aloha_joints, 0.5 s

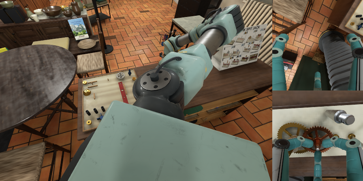R joints 71 118 -117 90 -92 54 -56, 48 -697 61, 0 0 -100, -99 -11 0, 24, tips 0 -20 132, 17 10 132, -17 10 132. L joints 112 20 -93 91 -107 115 -57, 488 56 375, 0 0 -100, 0 -100 0, 142, tips 0 82 147, 71 -41 147, -71 -41 147. Torso joints 385. Base. Head -71 53. Camera 48 -74 652, 19 -57 -80, -95 -33 0
[1.959, 0.343, -1.627, 1.581, -1.874, 2.012, -0.998, 1.00, 0.000, 0.082, 0.147, 0.071, -0.041, 0.147, -0.071, -0.041, 0.147, 1.239, 2.064, -2.042, 1.573, -1.613, 0.950, -0.972, 0.17, 0.000, -0.020, 0.132, 0.017, 0.010, 0.132, -0.017, 0.010, 0.132, 0.385, 0.000, 0.000, 0.000, -1.239, 0.925]

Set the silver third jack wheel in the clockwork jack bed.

[1.957, 0.341, -1.628, 1.579, -1.874, 2.012, -0.998, 1.00, 0.000, 0.082, 0.147, 0.071, -0.041, 0.147, -0.071, -0.041, 0.147, 1.120, 2.106, -1.782, 1.675, -1.675, 1.120, -0.930, 0.17, 0.000, -0.021, 0.132, 0.017, 0.011, 0.132, -0.017, 0.010, 0.133, 0.386, 0.000, 0.000, 0.000, -1.239, 0.925]
